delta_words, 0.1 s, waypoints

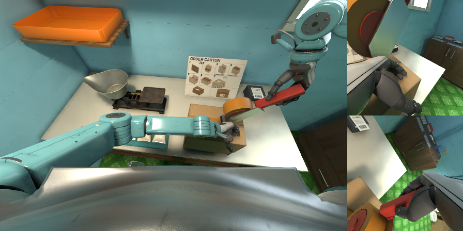R 358 318 264, -33 91 -26, 94 30 -13, 18, tips 13 25 125, 22 56 125, 4 61 125. L 273 504 174, 56 70 -45, -55 -9 -83, 74, tips 15 -2 125, 21 -91 125, 4 -89 125. Base. Head 0 58. Camera 761, 0 85 52, 100 0 0

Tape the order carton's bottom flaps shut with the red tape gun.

R right 35 down 5 near 4 tipaway 0 close 15t508532488i499488495m500492496 L left 3 down 16 near 1 tipnear 2 tipleft 2 open 4t500500500i500500500m491492502 B500500500 E496497
